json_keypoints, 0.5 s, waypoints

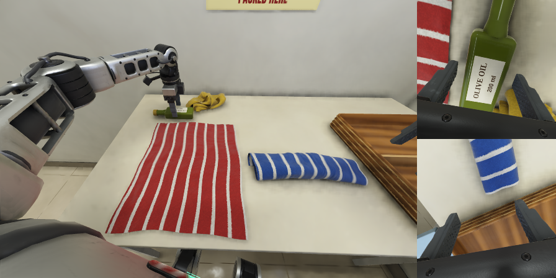R 419 -340 152, 8 1 -100, 99 9 8, 75. L 578 314 41, 2 1 -100, 96 27 3, 76. Base. Head 17 46. Camera 117 24 388, 67 21 -72, 29 -96 0
{"right": {"points": [409.4, -340.8, 271.7, 372.2, -344.2, 148.1, 466.6, -335.5, 156.1]}, "left": {"points": [574.7, 313.2, 160.8, 623.8, 326.9, 42.0, 531.5, 301.1, 39.6]}, "base": [0.0, 0.0, 0.000], "head": [0.299, 0.800]}

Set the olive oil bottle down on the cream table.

{"right": {"points": [409.3, -341.0, 271.5, 372.1, -344.4, 147.9, 466.5, -335.6, 155.9]}, "left": {"points": [574.0, 313.2, 145.6, 622.4, 326.9, 26.6, 530.2, 301.1, 24.7]}, "head": [0.298, 0.801]}
